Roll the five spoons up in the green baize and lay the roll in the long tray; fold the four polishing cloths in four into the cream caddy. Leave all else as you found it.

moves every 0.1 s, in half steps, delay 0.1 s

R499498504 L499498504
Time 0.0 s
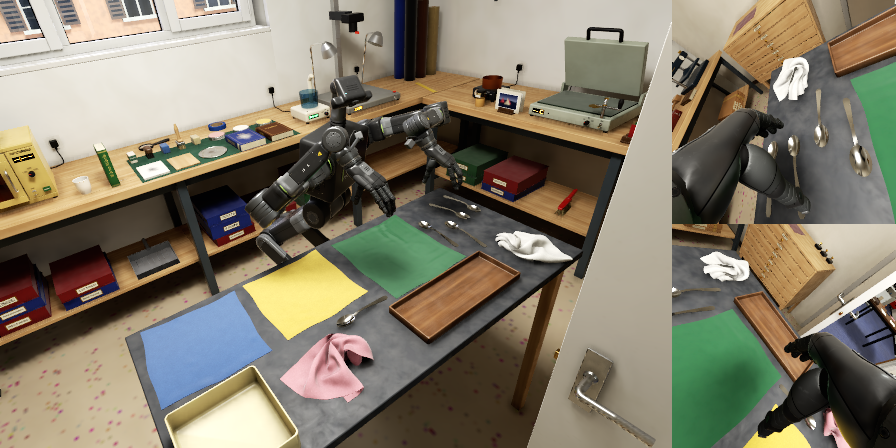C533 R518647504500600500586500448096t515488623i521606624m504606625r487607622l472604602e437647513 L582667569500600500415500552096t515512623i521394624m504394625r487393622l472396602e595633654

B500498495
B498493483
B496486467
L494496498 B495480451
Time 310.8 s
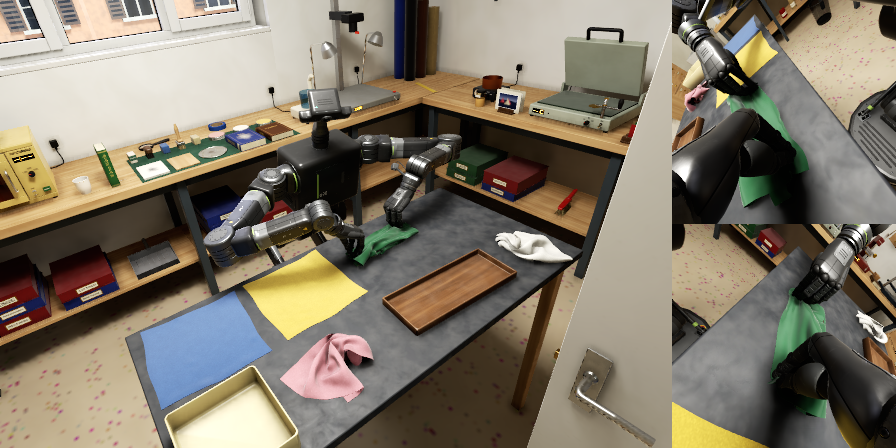C533 R498700520500600500581500559000t513547624i523554627m502553626r487547621l472549609e405667493 L539699560500600500581500559000t515454624i523450626m506453625r488453622l472451609e604661635

R502478501499498502500 L499476497
R502474501t507536481 L499470497
R504474500 L501470496
R504474500 L503470493501502498500
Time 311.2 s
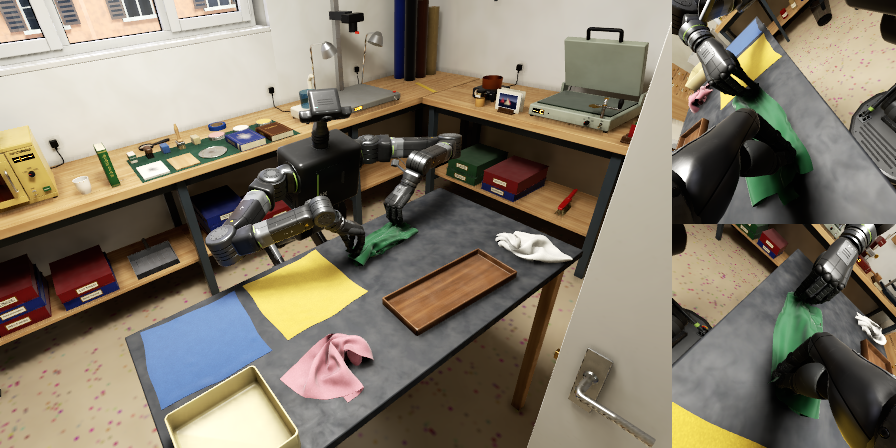C533 R499696520499600500581501559000t513547624i523554627m502553626r487547621l472549609e407666493 L539695560500600500581500559000t515454624i523450626m506453625r488453622l472451609e604660634

R505476498 L504470489
R507476494 L508470486
R507474492 L509470486
R509474493 L510470485
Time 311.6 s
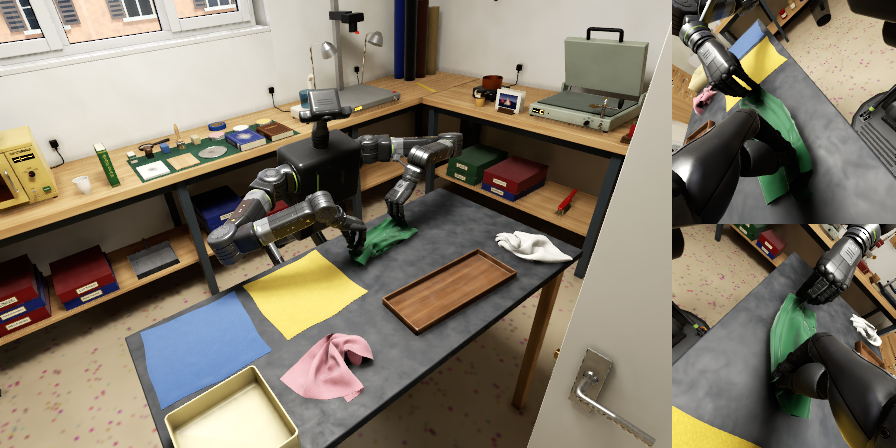C533 R500691519499600500581501559000t513547624i523554627m502553626r487547621l472549609e409664492 L541689557500600500581500558000t515454624i523450626m506453625r488453622l472451609e604657631

R509474493 L511470483
R508474490 L511472483
R509476488 L511474481
R511480489 L511476481
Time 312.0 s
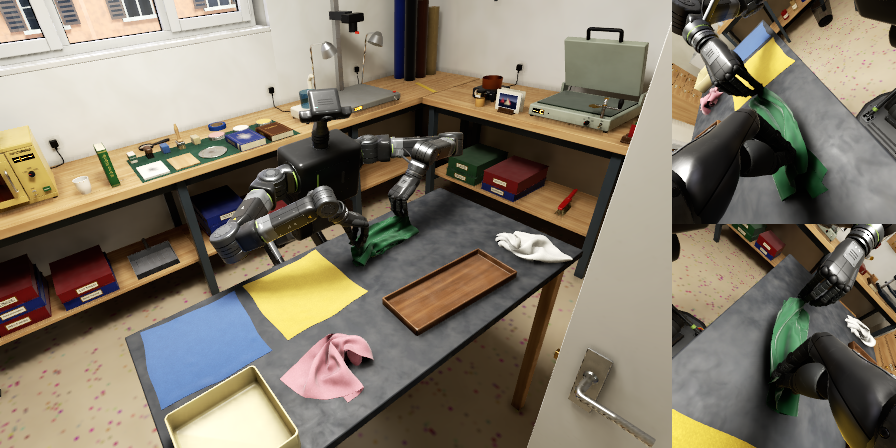C533 R502687517499600500581501559000t513547624i523554627m502553626r487547621l472549609e411662491 L543684553500600500581499558000t515454624i523450626m506453625r488453622l472451609e604656629

R511482487 L515478478
R512482485 L517482477
R513484482 L517484477
R516488480 L518486475e497490484
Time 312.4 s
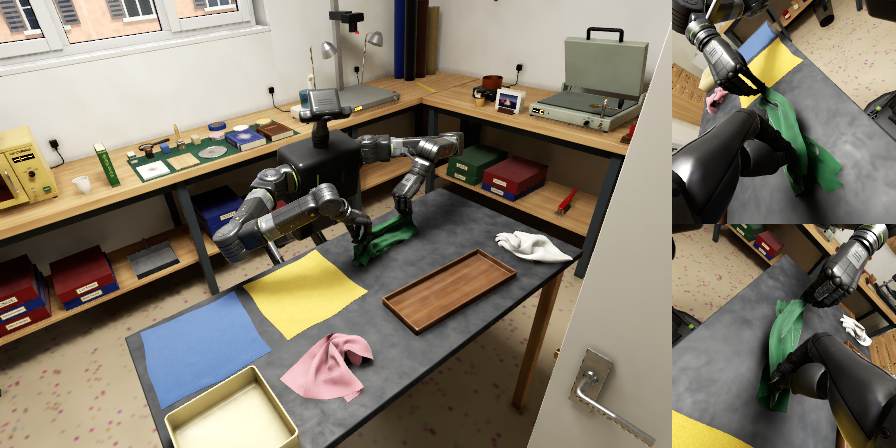C533 R505683513499600500581501559000t513547624i523554627m502553626r487547621l472549609e415661490 L547680548500600500581500558000t515454624i523450626m506453625r488453622l472451609e603654624

R516488480 L518486475
R513488482 L518488475
R513490482 L518490475
R516492480 L519492473
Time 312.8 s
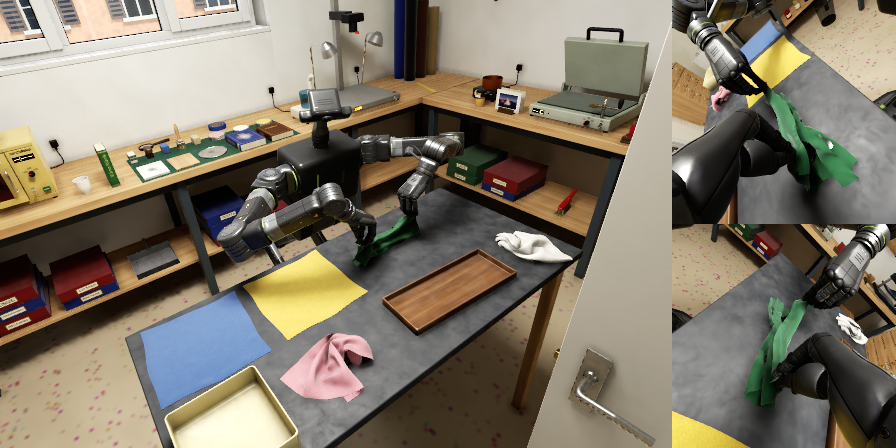C533 R507681510499600500581501559000t513547624i523554627m502553626r487547621l472549609e418661490 L550678543500600501581500558000t515454624i523450626m506453625r488453622l472451609e603653622

R516494480 L521494474
R517498478 L521498474
R515502478 L520502475
R516504480e516496497 L520504475
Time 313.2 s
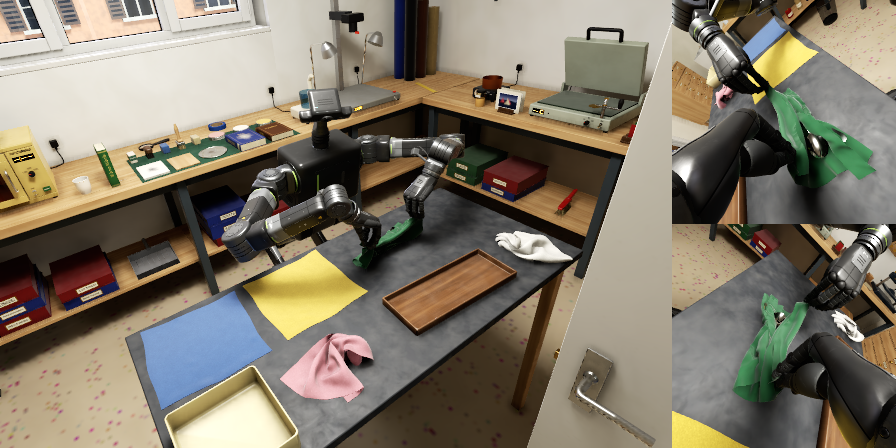C533 R511681505499600500581501559000t513547624i523554627m502553626r487547621l472549609e421660489 L554678538500600500581500558000t515454624i523450626m506453625r488453622l472451609e602653618

R516504480 L521504474
R516502480 L518504475
R514502480 L517504477
R513502483 L514504480e496496488
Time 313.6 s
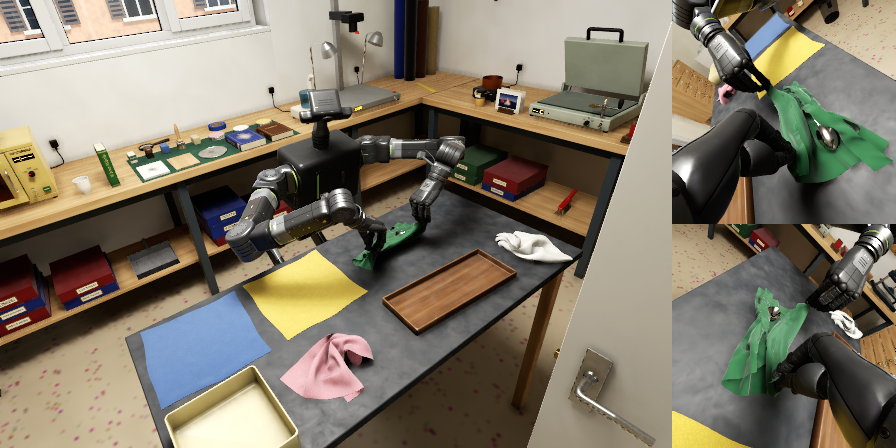C533 R514682500499600500581501559000t513547624i523554627m502553626r487547621l472549609e425660489 L558679532500600501581499558000t515454624i523450626m506453625r488453622l472451609e601654613

R509502488 L510502485
R504500495 L507498492
R501500498
hold
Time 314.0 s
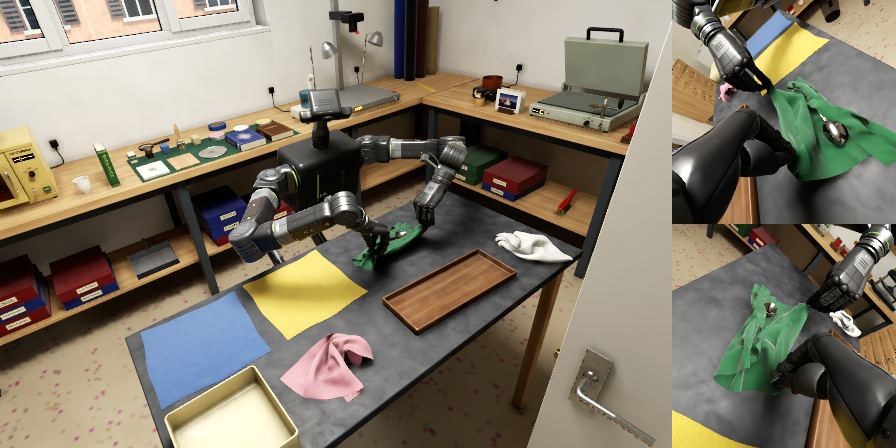C533 R516683498499600500581501559000t513547624i523554627m502553626r487547621l472549609e426660488 L560679529500600500581499558000t515454624i523450626m506453625r488453622l472451609e601653612

hold
hold
hold
hold
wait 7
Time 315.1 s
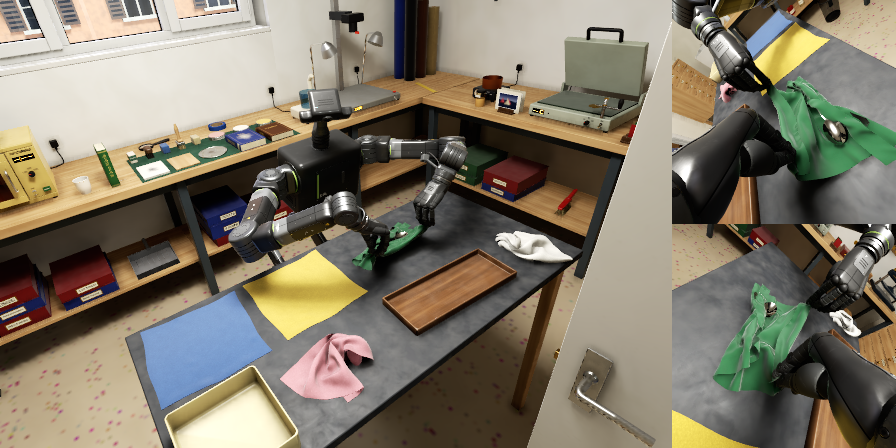C533 R516683498499600500581501559000t513547624i523554627m502553626r487547621l472549609e426660488 L560679529500600500581499558000t515454624i523450626m506453625r488453622l472451609e601653612

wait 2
R503498499 L501500498
R504502495 L502504494
R508506490 L506508489
R512510485 L511512487
R516510480 L515514482
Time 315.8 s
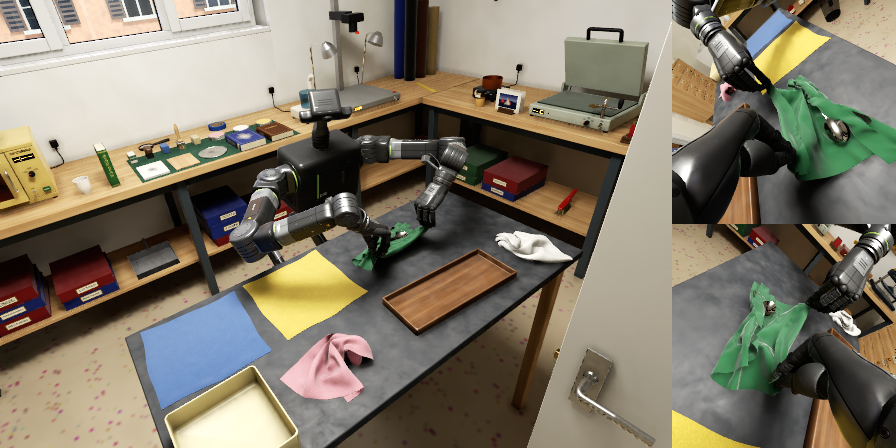C533 R516683497499600500581501559000t513547624i523554627m502553626r487547621l472549609e427661488 L561680528500600500581499558000t515454624i523450626m506453625r488453622l472451609e600654611

R517512478 L516516480
R517514477 L515518478
R517514477 L515518478
R517514478 L517518478
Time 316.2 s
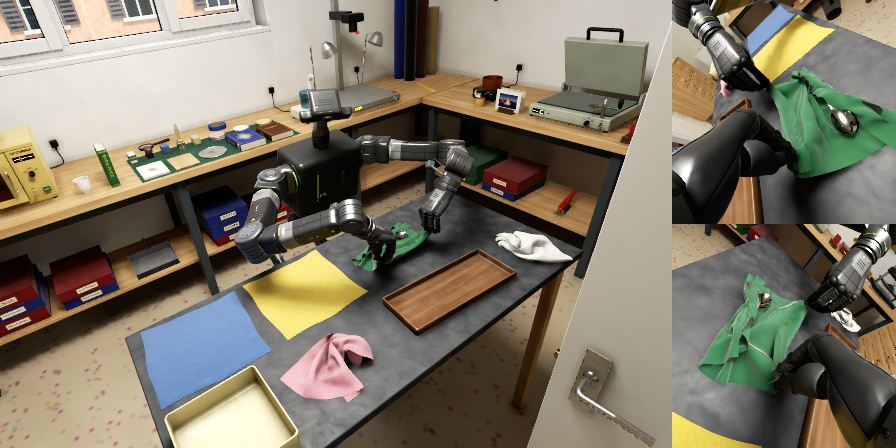C533 R520686493499600500581501559000t513547624i523554627m502553626r487547621l472549609e431662488 L564684524500600501581499558000t515454624i523450626m506453625r488453622l472451609e600656608

R514514480 L516518480
R513516482 L513520483
R511516483 L512520485
R511518487 L511520487
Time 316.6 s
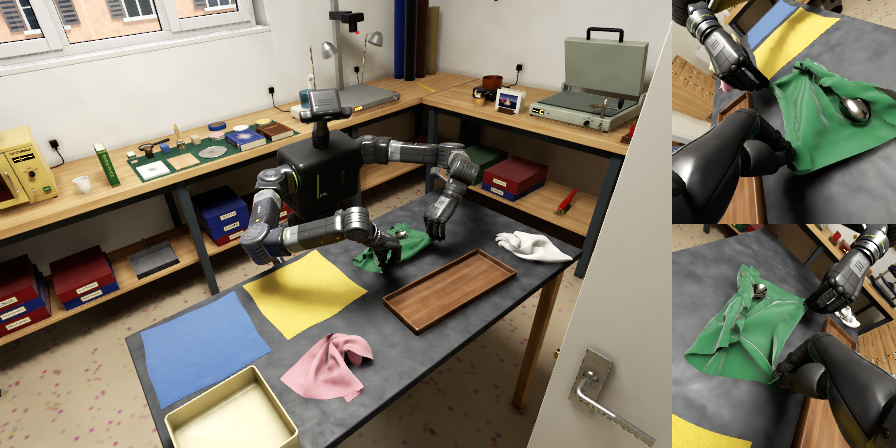C533 R523690488499600500581501559000t513547624i523554627m502553626r487547621l472549609e435663488 L567689519500600501581499558000t515454624i523450626m506453625r488453622l472451609e598658605

R511516487 L509520486
R509516486 L509520486
R509514486 L509520486
R509516488 L511518489
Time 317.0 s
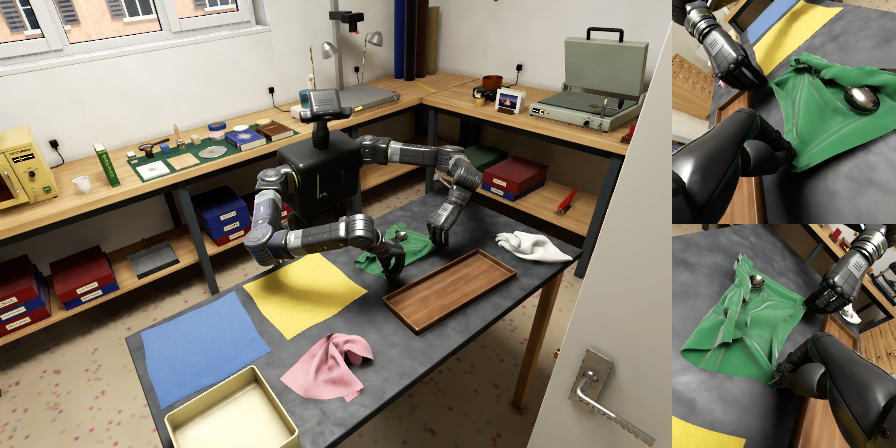C533 R526694485499600500581501559000t513547624i523554627m502553626r487547621l472549609e437665489 L570693516500600500581500558000t515454624i523450626m506453625r488453622l472451609e597660602

R509514488 L508516490
R508512490e513500500 L508514490
R508510490e513498500 L505512491
R507508492e513500500 L507510494
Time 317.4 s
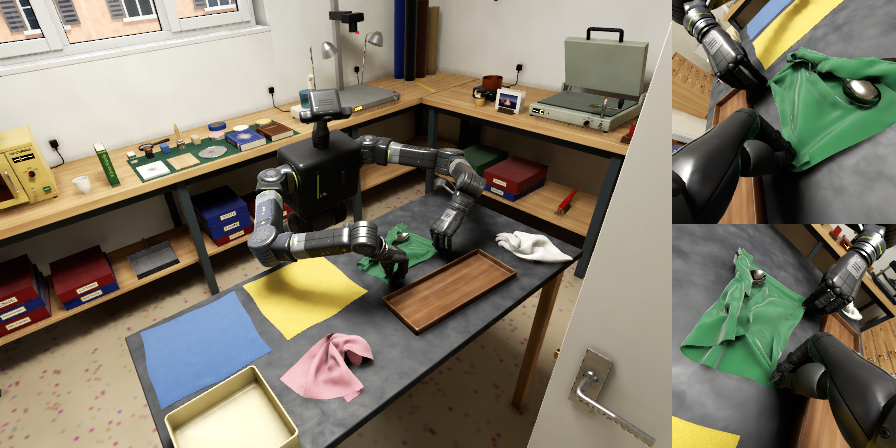C533 R527697482499600500581501559000t513547624i523554627m502553626r487547621l472549609e439666489 L571696514500600500581500558000t515454624i523450626m506453625r488453622l472451609e597661601

R507508492e512502502 L505508493
R504506495 L504506495
R501502496 L501502498
hold
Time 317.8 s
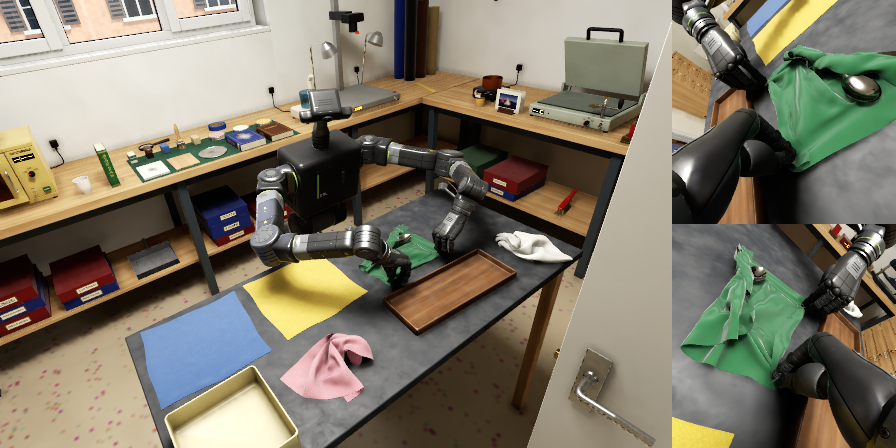C533 R529698480499600500581501559000t513547624i523554627m502553626r487547621l473549609e441665489 L573699512500600500581500558000t515454624i523450626m506453625r488453622l472451609e596662600

hold
L500498500
hold
R499500502
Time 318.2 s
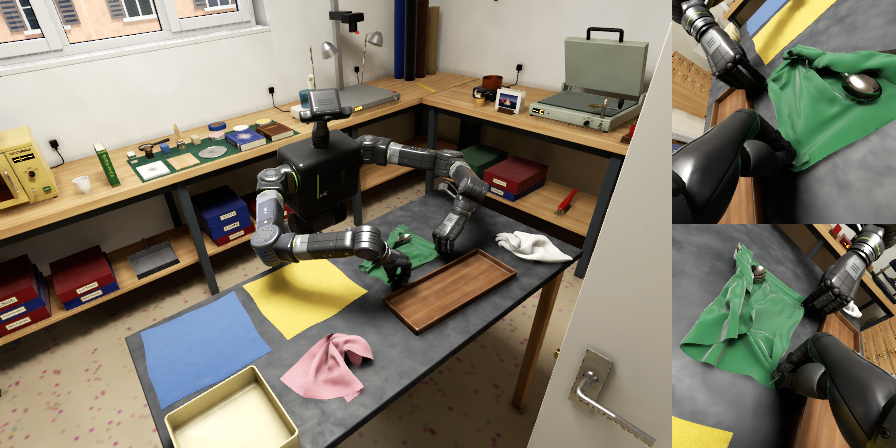C533 R529698480499600499580501559000t513547624i523554627m502553626r487547621l473548609e441665489 L573699512500600500581499559000t515454624i523450626m506453625r488453622l472451609e596662600

hold
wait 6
R497500501502500501500t506530484i496480491m503491494r500502500l499502500 Lt503472485i496518491m499508495r500498500l500498500
Rt504510494i497493496m502499497r500509501l498506500 Lt501490495i498506497m498498499r499491500l499493501
Rt502489500i498506499m501508499r500512500l499515501 Lt500511499i499492499m498487500r500487500l499487500
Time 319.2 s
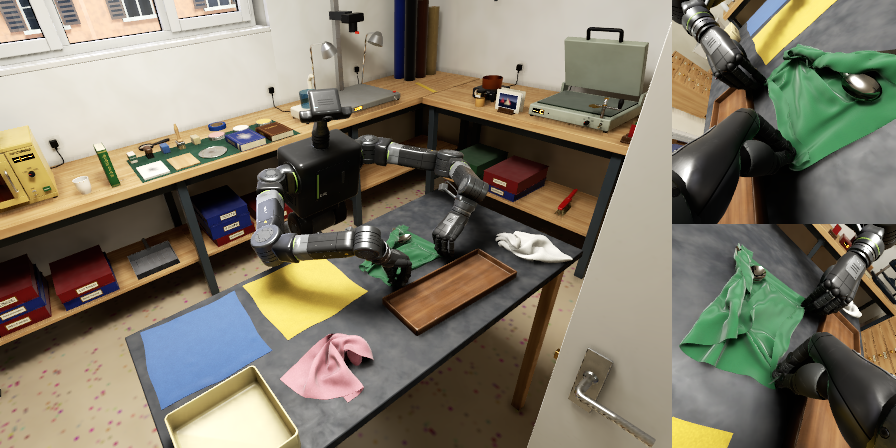C533 R529698480499600500581501559000t513547624i523554627m503554626r487548621l473549609e441666489 L573699512500600500581500558000t516454624i523448626m507453625r488452622l472450609e596662599

R499500502t502482500i499513500m500510499r500515501l499517501 Lt499517500i499488499m498484500r500484501l500484500
Rt503480501i499510499m501510500r500511500l500515500 Lt499517501i500488500r501491500l501489500
Rt501487500m500506500l501510500 Li499492500m499492500r500495500l501494500
Rt500496500i499501499m500501500l501508499 Lm499497500
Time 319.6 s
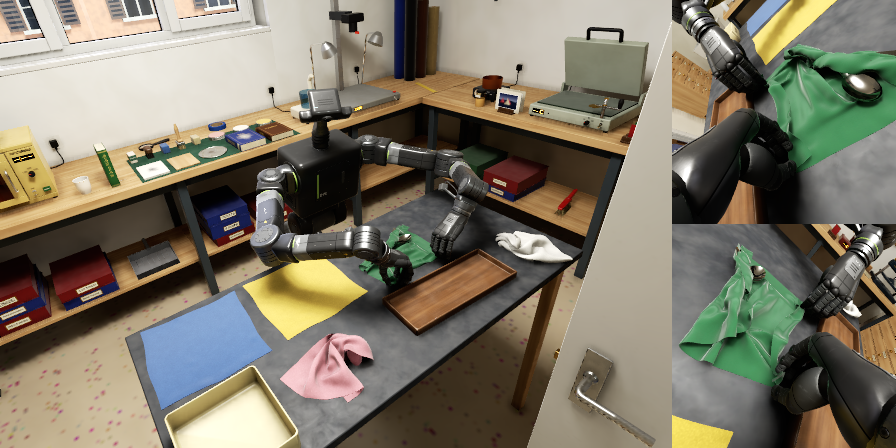C533 R529698480500600500581500559020t515530624i521565626m504565625r487564622l473564609e441666489 L573699512500600500581499558016t515468624i522436626m505438625r488437622l472434610e596662599

Ri500499500l501507500 Li499500500r500499500
Rt500502500l500503500
Rl499498501
R499494504t500501500
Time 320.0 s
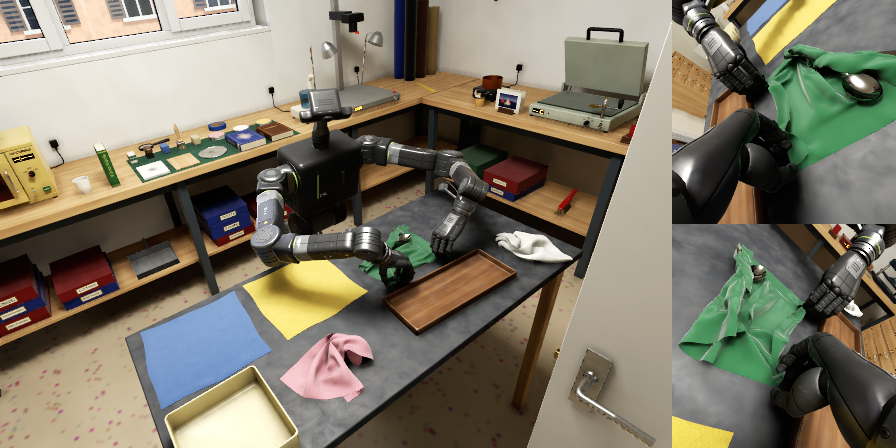C533 R529699480499600500581501559021t515529624i521564625m504564625r487565622l473570609e441666489 L573699512500600500581499558020t515471624i521435626m504436625r488436622l472433610e596662599

R499492504 L497494503
R497490503l500498500 L497490503
R497486503 L496484505
R496482505 L498480506
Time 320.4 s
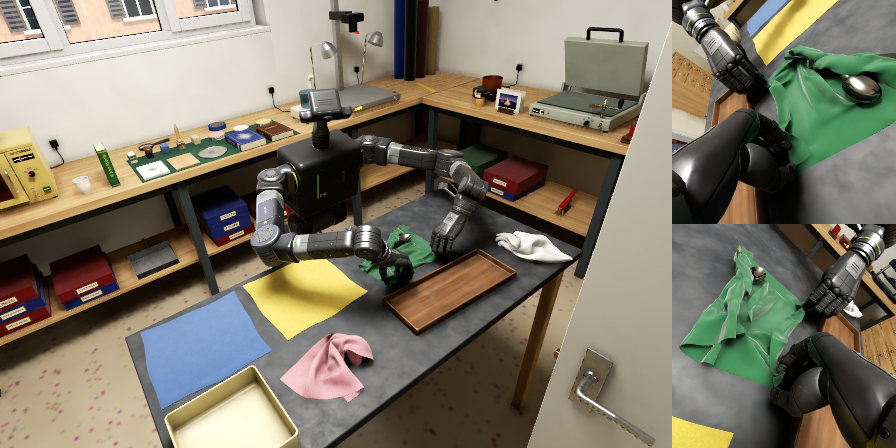C533 R529698480499600500581501559020t515529624i521564625m504564625r487565622l473567609e441665489 L573698512500600500581499559020t515471624i521436626m504436625r488436622l472433610e596662600

R495478507 L497478507e502484501
R490474509 L496476511
R486474510 L495474519
R479472511 L493472529
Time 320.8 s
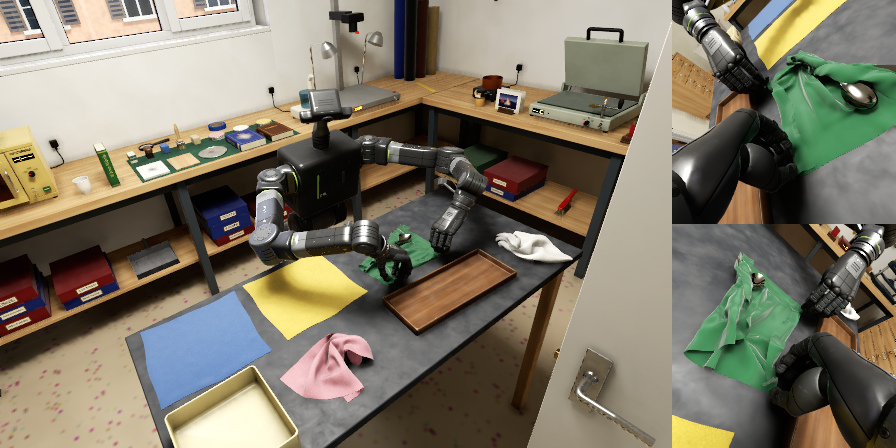C533 R527693482499600500581501559020t515529624i521564625m504564625r487565622l473567609e439664489 L572693514500600500581499558020t515471624i521436626m504436625r488435622l472433610e597659601

R472474513 L493472540
R465472514 L493472547
R462472516 L494472551
R462472516 L493472553
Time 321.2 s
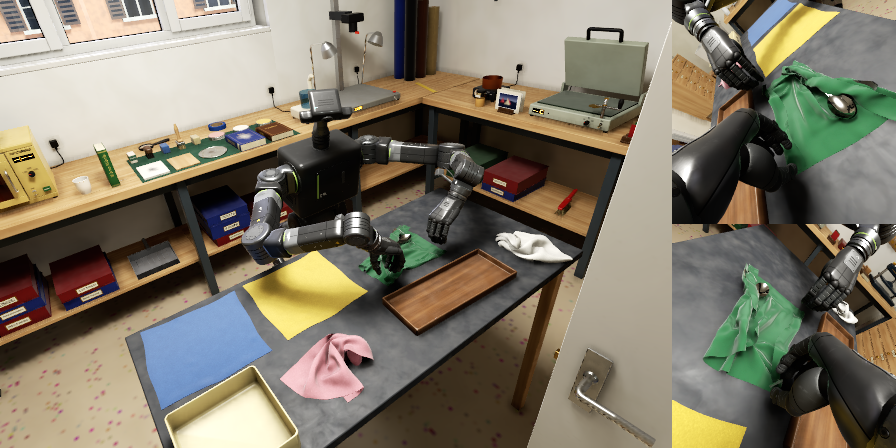C533 R522689484499600500581501559020t515529624i521564625m504564625r487565622l473567609e435663488 L571689521501600500581499559020t515471624i521436626m504436625r488435622l472433610e599658607

R462472516 L493472553
R463472514 L491474552
R461474513 L490476554
R460480515e465490502 L490480554e511490545
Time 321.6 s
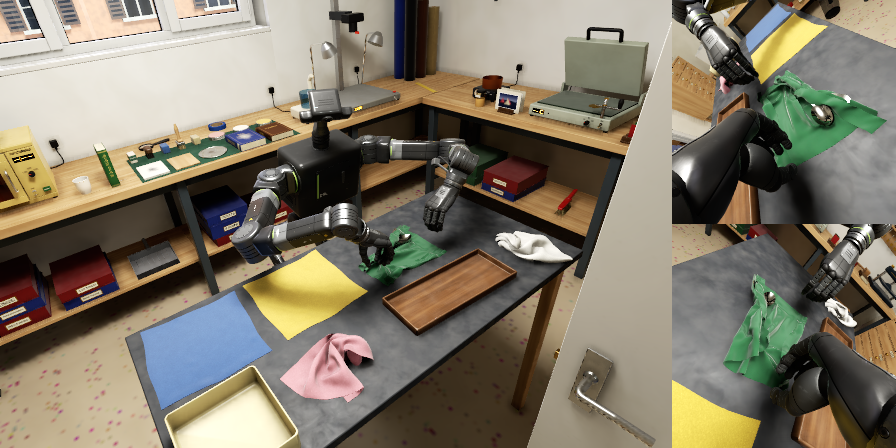C533 R514683487499600500581501559020t515529624i521564625m504564625r487565622l473567609e427661488 L569683533501600500581500559020t515471624i521436626m504436625r488435622l472433610e602657617

R460484515e463490503 L491484557
R458488514 L491486559
R458490514 L489490558
R461494513 L490494554
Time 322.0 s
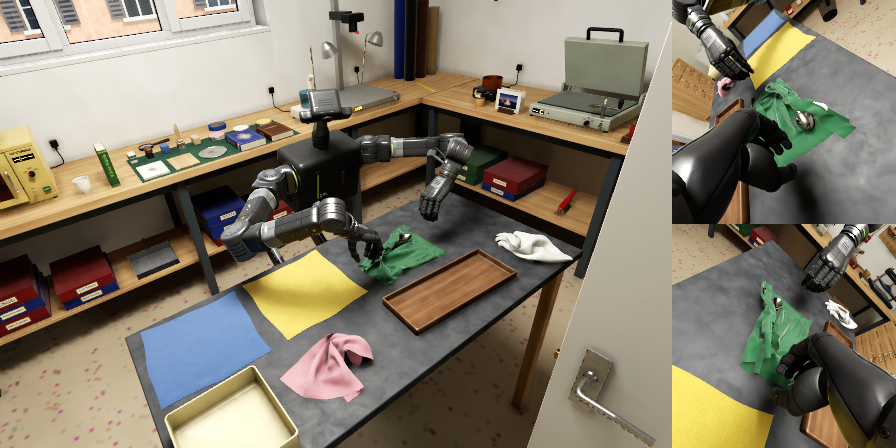C533 R506681489499600500581501559020t515529624i521564625m504564625r487565622l473567609e419660489 L568681544501600500581500559020t515471624i521436626m504436625r488435622l472433610e604655627

R464494510 L490496550
R471496508 L492496538
R480496507 L494496528
R490498505 L498496516
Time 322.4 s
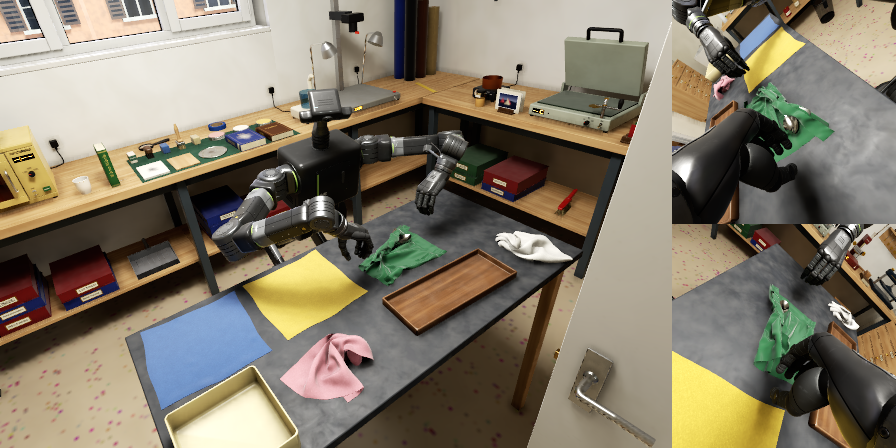C533 R500680491499600500581501559020t515529624i521564625m504564625r487565622l473567609e414660490 L566680551500600500581500559020t515471624i521436626m504436625r488435622l472433610e604656633

hold
L499498502
hold
hold
R502500507t500496500i500504500m500504500r500503500l500504500 L490502503t500503500i500497500m500497500r500496500l500497500
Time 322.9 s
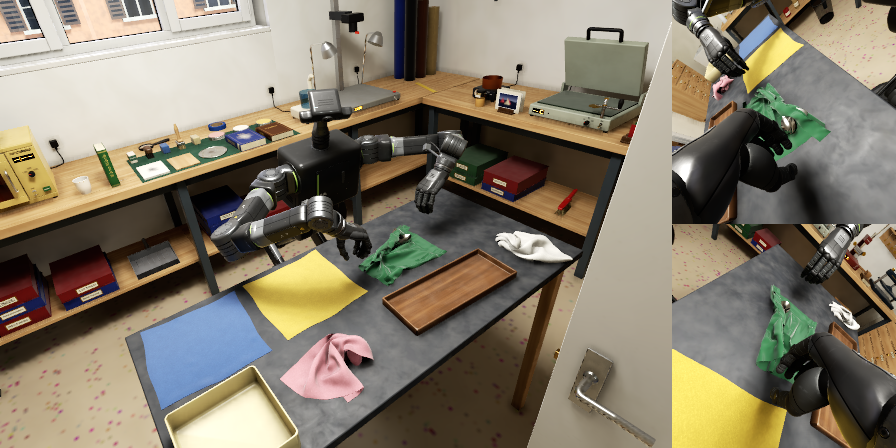C533 R500680491499600500581501559020t515529624i521564625m504564625r487565622l473567609e413660491 L566680552500600500581500558020t515471624i521436626m504436625r488435622l472433610e604656635

R507506515t500495500i500505500m500505500r500505500l500505500 L480506503t500505500i500495500m500495500r500495500l500495500
R515516527 L464516506
R525524537 L448522506
R532530544 L435530508
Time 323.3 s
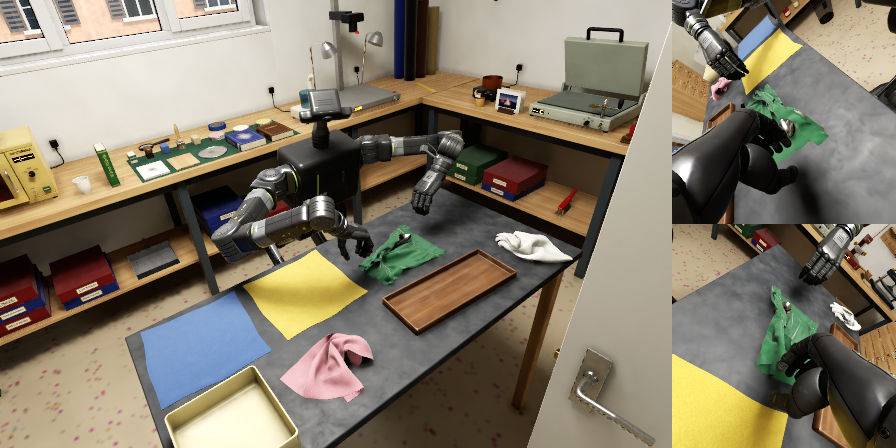C533 R502683494499600500581501559029t515525624i521569625m504569625r487570622l473571609e414662490 L562682553501600500581499559029t515475624i521431626m504431625r488431622l472429610e604657635

R535534549 L428534509
R532534546 L433536509e500506489
R526532538 L446532507
R516532525 L464530506
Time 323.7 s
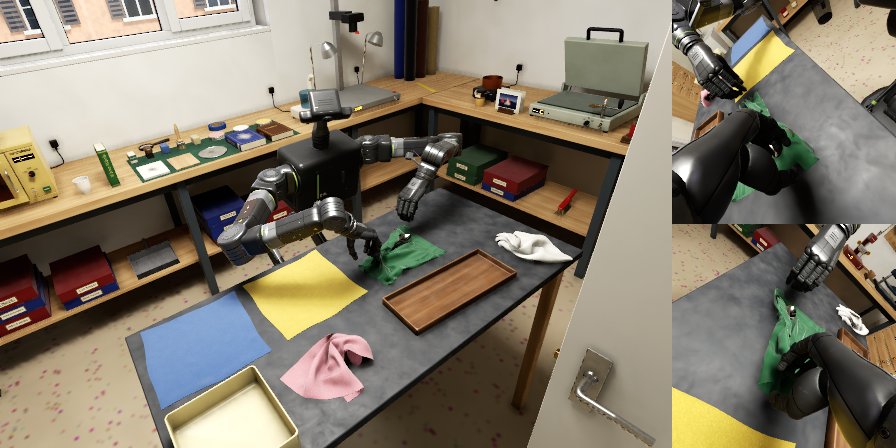C533 R508689502499600500580501559030t515525624i521569625m504569625r487570622l473571609e418664490 L550689554501600501581499558030t515475624i521431626m504431625r488431622l472429610e604658633

R507528515 L477528504
R502526507e496506500 L490526503
R500524504 L497524503
R499522502 L499522502
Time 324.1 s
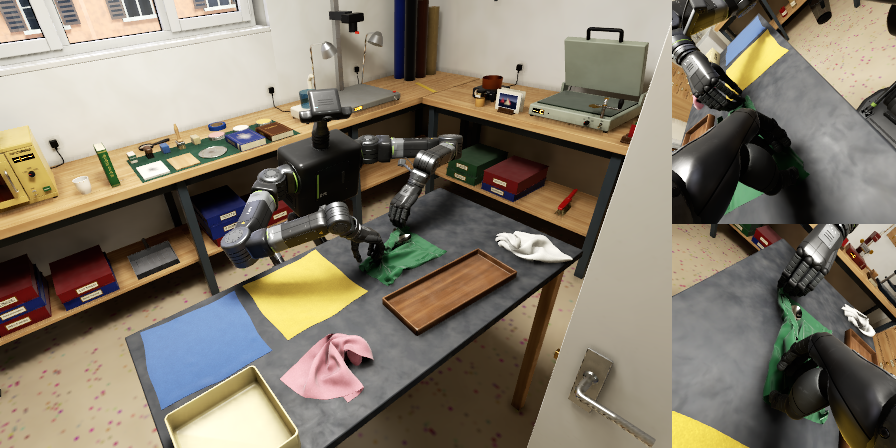C533 R510695506499600500581501559030t515525624i521569625m504569625r487570622l473571609e419666490 L545694555501600500581499558030t515475624i521431626m504431625r488431622l472429610e604660632

R499520502 L499520502
R499516502 L499516502
R499510502 L499510502
Rm500502501 Lm500499501
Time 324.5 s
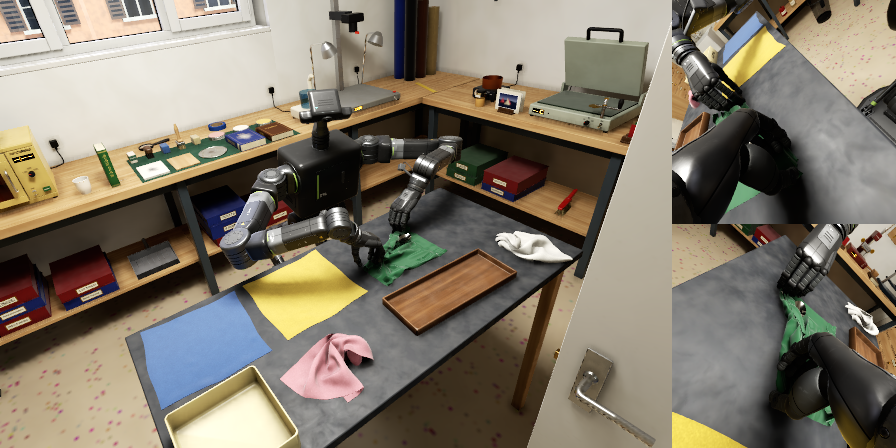C533 R510699506500600500581500559029t515525624i521569625m504568625r487570622l473571609e418668490 L545699555500600500581500558029t515475624i521431626m504432625r488431622l472429610e604662633

Rr501500500
Rm500503501 Lm500498501
Lr500499500
hold
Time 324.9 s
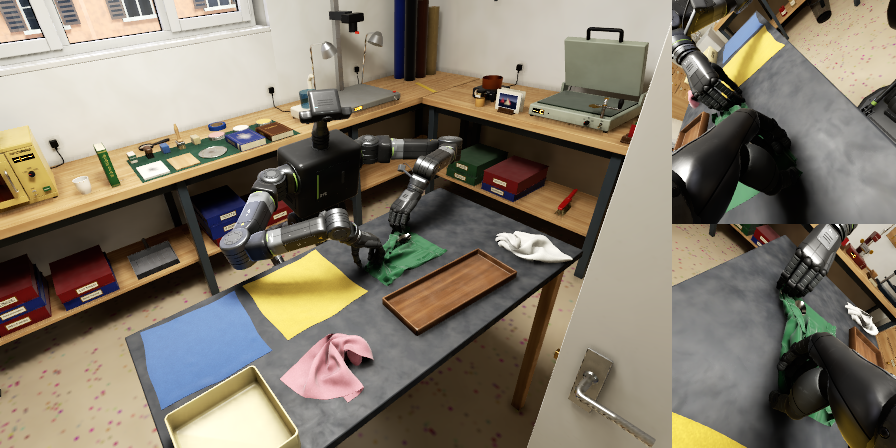C533 R510699506500600500581500559029t515524624i521569625m504568625r488570622l473571609e418668490 L545699555500600500581500558029t515476624i521431626m504432625r488431622l472429610e604662633

Rm500503501r500499499 Lm500497501
hold
Rm500504501 L500500500
L500502500
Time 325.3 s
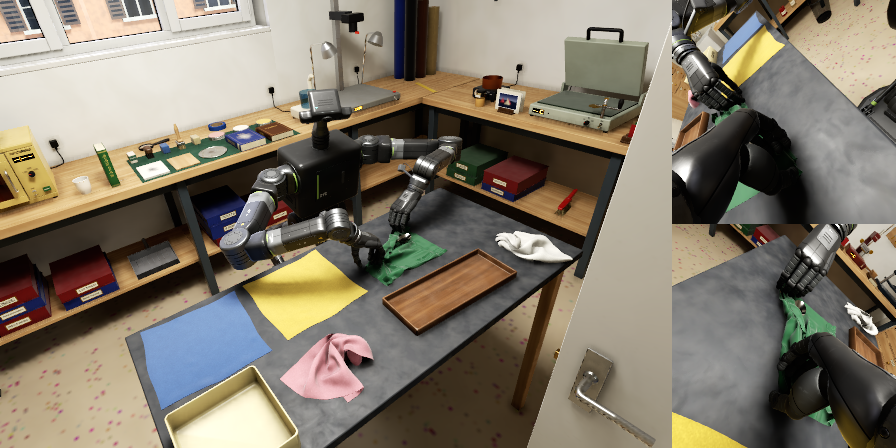C533 R510699506500600500581500559030t515524624i521569625m504568625r488569621l473571609e418668490 L545699555500600500581500558029t515476624i521431626m504431625r488430622l472429610e604662633

R499502502 Lm500497501
Lr499499500
Rr500501501
hold
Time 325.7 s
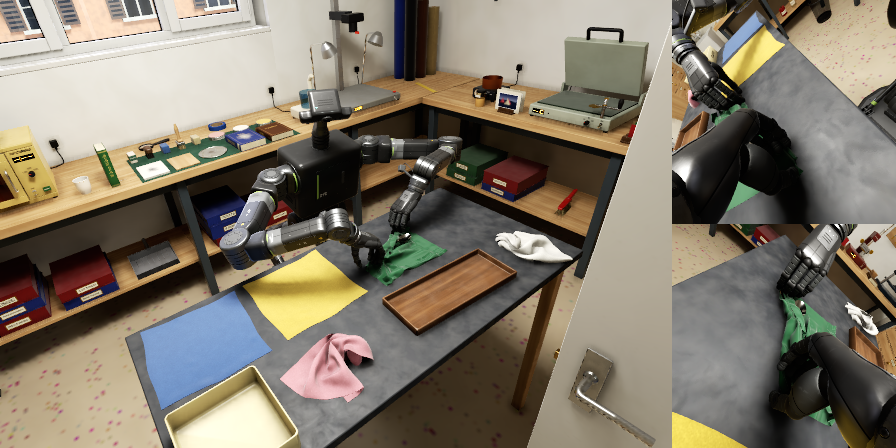C533 R510699506500600500581500559030t515524624i521569625m504569625r488569621l473571609e418668490 L545699555500600500581500558029t515476624i521431626m504431625r487430622l472429610e604662633

Lm500496501
hold
R499502502m499504500 Lr501500500
hold
Rt500504500i500495500m500496500r500495500l500495500 Lt500495500i500506500m500504501r501505500l500505500
L499502502m500504500r500505500
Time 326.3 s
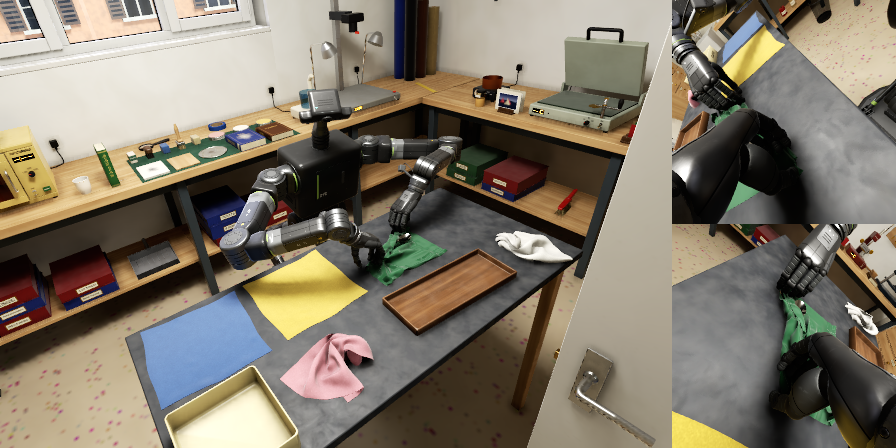C533 R510699506500600500581500559030t515524624i521569625m504569625r487570622l473571609e417668490 L545699555500600500581500558030t515476624i521431626m504431625r488430622l472429610e604662633

Rt500504500i500495500r500495500l500495500 Li500506500m500505500r500505500l500505500
Rt500504500i500494500m500495500r500494500l500495500 Lt500496500i500506500m500506500r500505500l500506500
Ri500495500m500495500r500495500l500494500 L499500502t500496500i500506500r500505500l500506500
Rt500503500i500494500m500495500r500495500l500494500 Lt500496500i500506500m500505500r500505500l500506500
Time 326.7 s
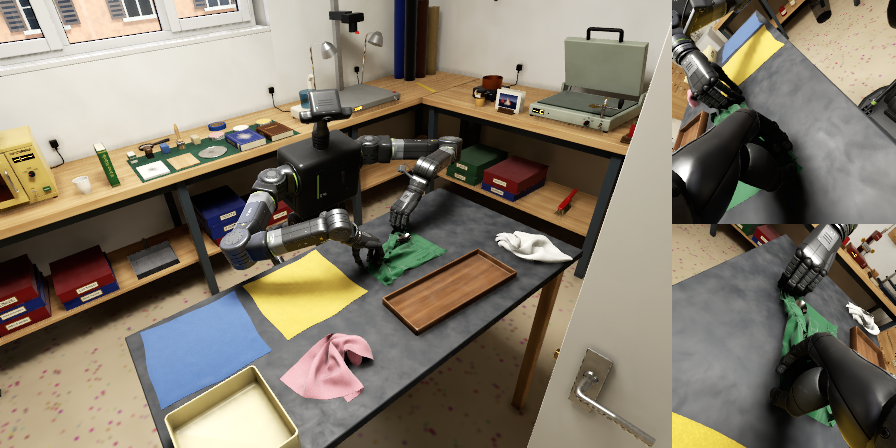C533 R510699506500600500580500559019t515530624i521562626m504564626r487563622l473565609e418668490 L545700555500600500581500558017t515470624i521438626m504437626r488437622l472436610e604663633

Rt500503500i500494500m500495500r500494500l500494500 L499502502t500496500i500507499m500506499r500505500l500506500
Rt500504500i500494500m500495500r500495500l500494500 Lt500496500i500507499m500506499r500505500l500506500
Rt500504500i500494500m500494500r500494500l500494500 L499502502t500496500i500506500m500506500r500505500l500506500
Rt500504500i500494499m500494499r500494500l500494500 Lt500495500i500505500m500505500r500505500l500506499
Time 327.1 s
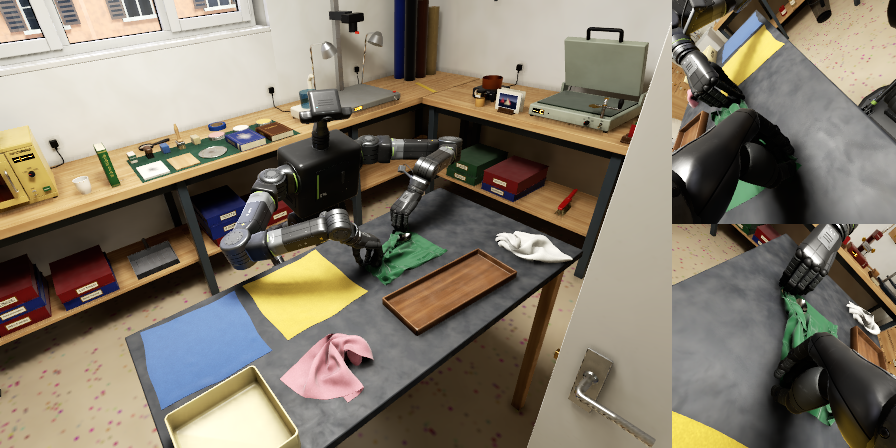C533 R510700506499600500581501559008t515533624i521555626m504558626r487556622l473557610e418668490 L545700555500600500581500559006t515466624i521446625m504443625r488443622l472443610e604663633

Rt499504500i500494499m500494500r500494500l500494500 Lt500495500i500505499m500505500r500505500l500506499
R500500500t499504500i500494499m500495500r500494500l500494500 L499504502t500494500i500506499m500506500r500505500l500505500
R499502502t500504500m500495500r500495500 L499504502t500498499m500506499r500505500
R499504502t500505500m500495500 Lt501490497i499504499m500504498r500505500
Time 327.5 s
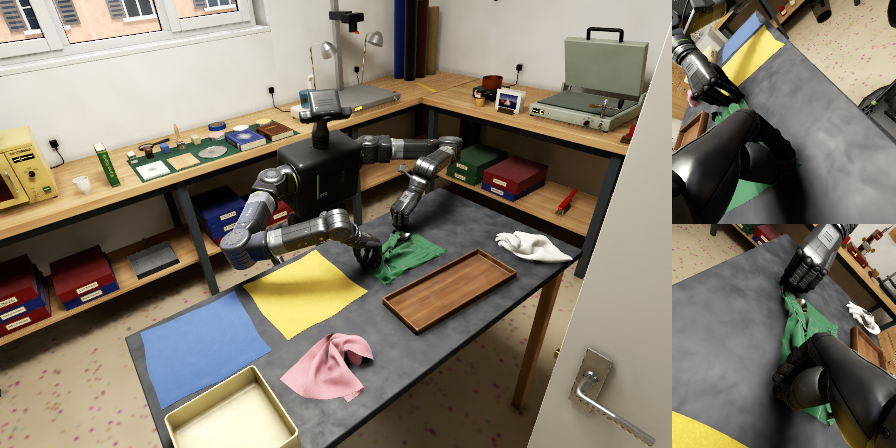C533 R510700506499600500581501559000t515537624i522549625m504551626r487549622l472550610e418668490 L545700555500600500581500559001t515464626i522450626m504446627r488449622l472450609e604663633

R499504502t500506500 L501502503t502475491i498511495m501508496
R500504500t500506500 L501502503t504463483i497517492m501511494
Rt500508499 Lt505461480i497520490m501512494
Ri499499500 Lt506468483
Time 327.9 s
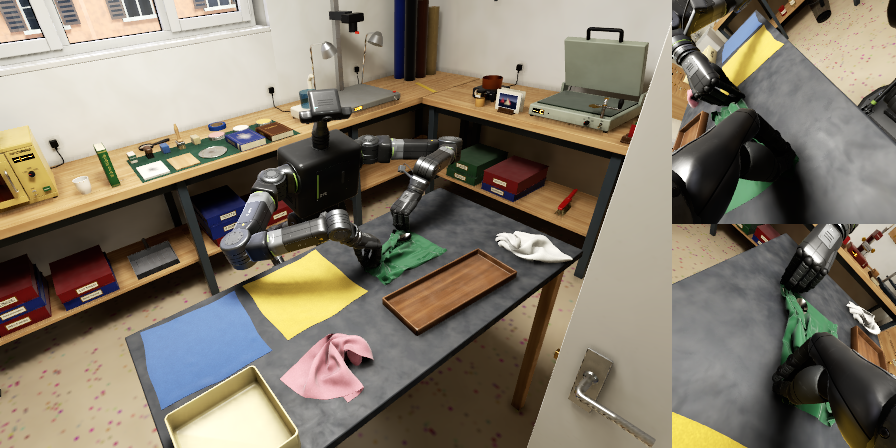C533 R510700506499600500581500559000t515539626i522549625m504547626r487547622l472548610e418668490 L545700555500600500581499558000t513455623i521454624m504449625r488453622l472451610e604663633

Rt501517494i498492497m500496498 L499502502i497516492
R497504501t503529487i498484493m501493496 Lt507471484
Rt505537479i497479490m501490494 Lm501511495
R499502502
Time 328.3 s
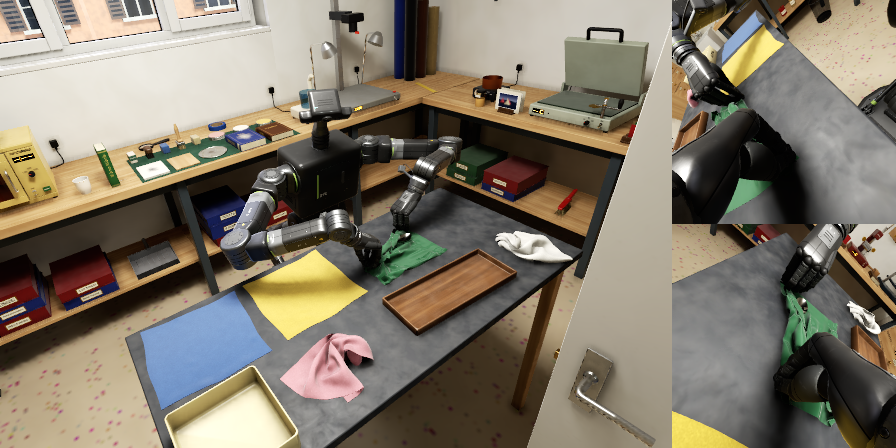C533 R510700506499600500581501559000t514544625i519551626m505545625r487547622l472548610e418668490 L545700555500600500581500558000t512454622i521455624m503448625r488453622l472451610e604663633

Rt505534481
Rt505532482
R497502501i496479490 L500502500
hold
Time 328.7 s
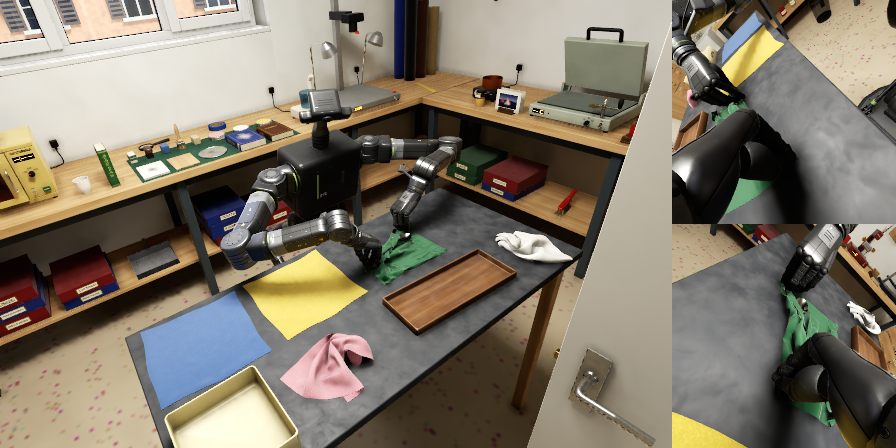C533 R510700506499600500581501559000t515546624i523550626m504545624r487547622l472548610e418668490 L545700555500600500581500558000t512453622i521455624m502449625r488453622l472451610e604663633

R499504502
hold
hold
hold
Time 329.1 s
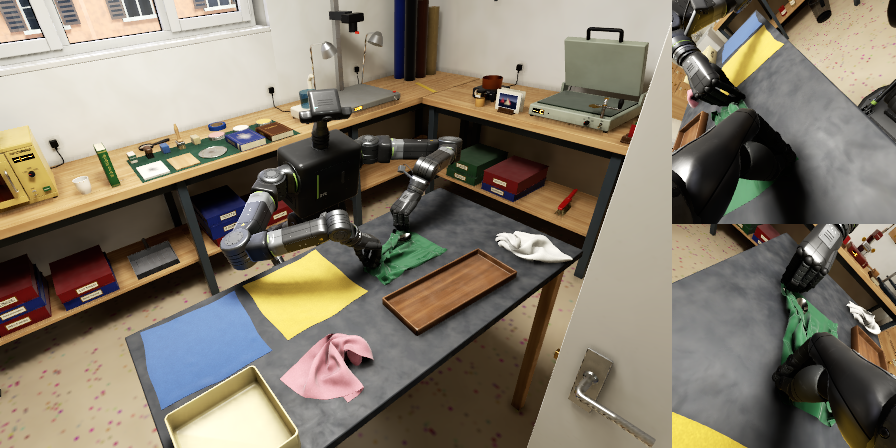C533 R510700506499600500581500559000t514546624i522550626m504545624r487547622l472548610e418668490 L545700555500600500581500558000t512453622i521456624m502449625r488453622l472451610e604663633

hold
hold
R497502501
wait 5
L500500500
R500500500 L500498500
R500494500 L501492496
R500490500 L502486494
R500484500 L503478493499498502500
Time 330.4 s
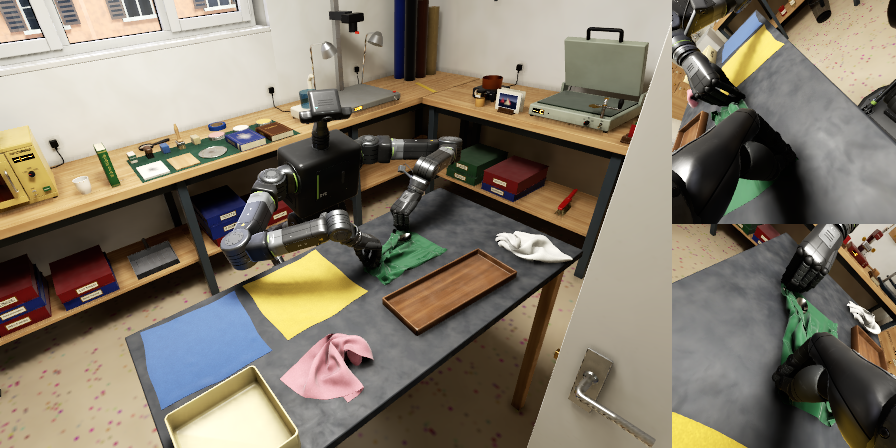C533 R510700506499600500581501559000t514546624i522550626m504545624r487547622l472548610e418668490 L545699554500600500581499558000t512453622i521456624m502448625r488453622l472451610e604662632

R499482502 L502476494t507472485
R499482502499502497500 L503476493
R500482500 L505476491
R501484498 L508476486i497516491
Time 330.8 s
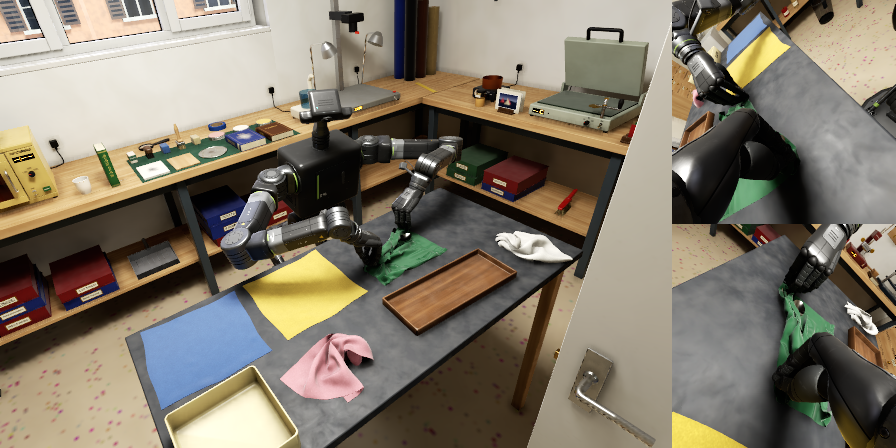C533 R511697506500600500581500559000t514546624i522550626m504545624r487547622l472548610e418667490 L546696553499600500581500559000t512452622i521455624m502448626r488453622l472451610e604661631

R501484498 L508474486m503512494
R503484499t501497501i499500500m500505501r500504500l500504500 L508476486
R503484499 L508476486
R501484498t500497500i499500500m499505501 L508476484
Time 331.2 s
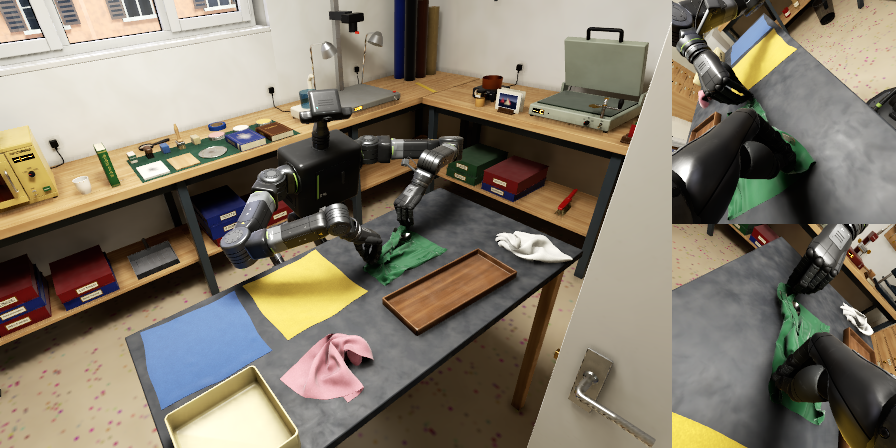C533 R511695505500600500581500559000t515545624i522551626m504546625r487547622l473549610e419666490 L547691550499600500581500559000t512451622i521455624m501448626r488453622l472451610e604660628

R501484498t499502499i500497499m499502501 L510476485
R501484498i500498499m499501500 L511478483
R503486499i500498499 L511480483
R503486497 L511482481
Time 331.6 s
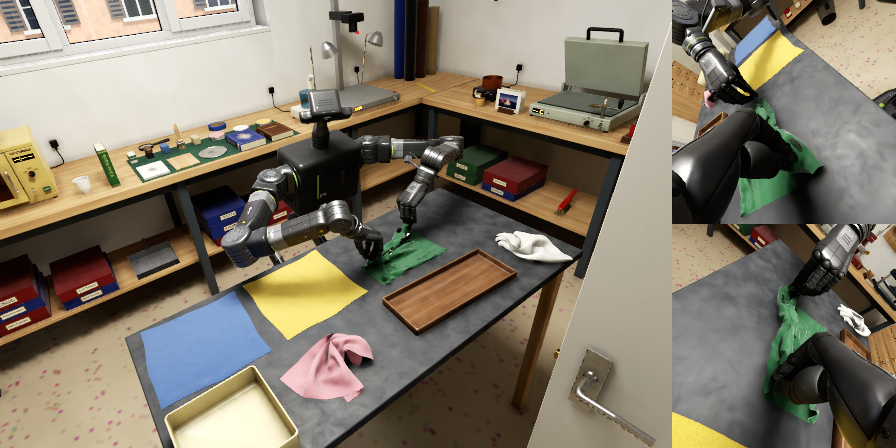C533 R511692504500600500581500559000t514542624i522552626m503550625r487551622l473552610e420665489 L549687546499600500581500559000t512450621i521455624m501448626r488453622l472451610e604658625

R503486497t501503499 L511482481
R501486496i500497499m501499500 L511484483
R501488498 L509486486e498488489
R500492500t500503499 L506490489
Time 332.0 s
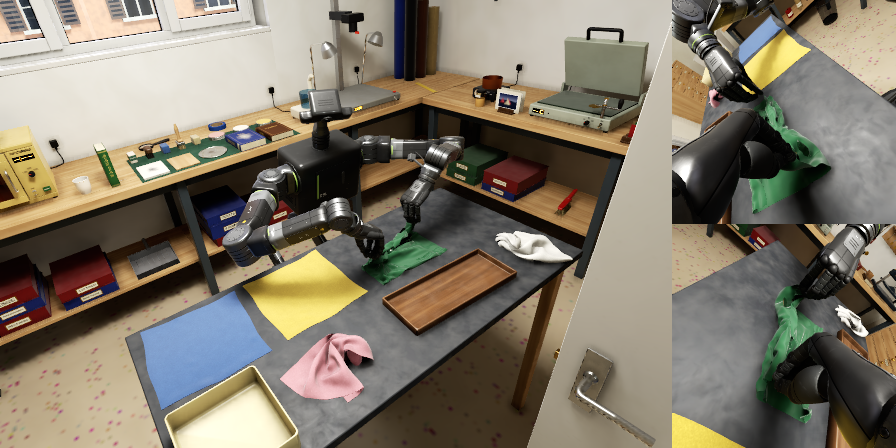C533 R512689503500600500581500559000t514543624i522552626m504550625r487551622l473552610e421664489 L552684542499600500581500559000t512450621i521456624m501448626r488453622l472451610e603657621

R500494500i499497499 L503492493
hold
hold
hold
